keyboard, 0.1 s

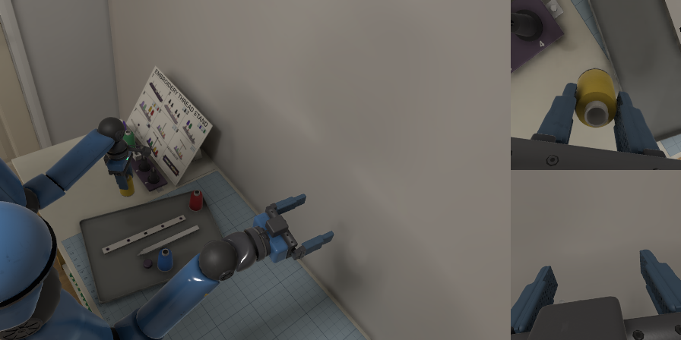R 239 679 506, 87 -9 48, 48 0 -87, 94. L -258 1080 886, 12 99 -2, -10 -1 -100, 42. Base. Camera 1198, 12 73 67, 99 -17 0

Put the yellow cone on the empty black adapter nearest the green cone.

L> d3 r4 w17 e4 x6
